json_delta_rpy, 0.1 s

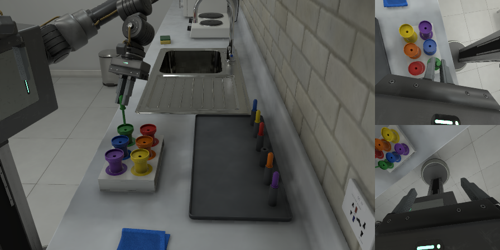R 296 -113 342, 0 0 -100, 0 -100 0, 110. L 373 187 186, -4 -53 -85, -100 8 0, 13. Base. Camera 909 -556 606, -35 80 -49, 92 40 -2

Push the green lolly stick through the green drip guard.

{"left": {"position": {"x": -0.3, "y": 0.8, "z": -6.0}, "grip": 0.09}}
